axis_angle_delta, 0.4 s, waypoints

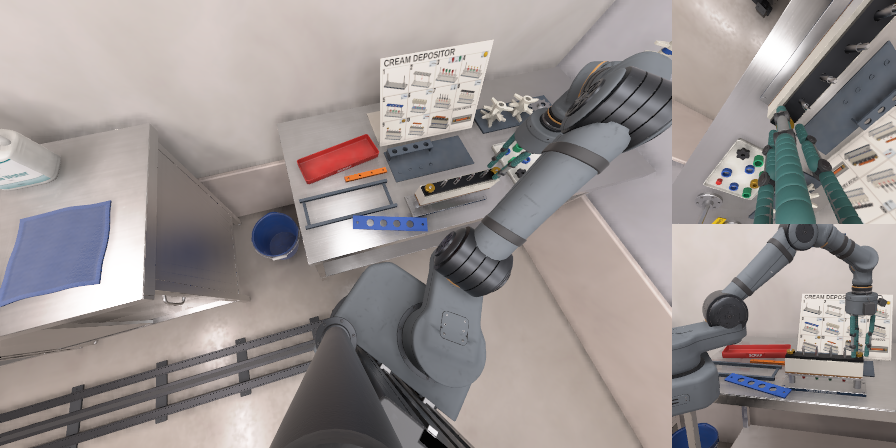R 646 24 147, 0 1 -100, -68 74 0, 36. Base. Camera -15 202 765, 29 21 -93, 59 -81 0

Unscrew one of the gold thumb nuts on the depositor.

position: 0.0 0.0 0.0; rotation: 0.00 0.00 1.00 10.3; gripper: 1.6
base: 0.0 0.0 0.0
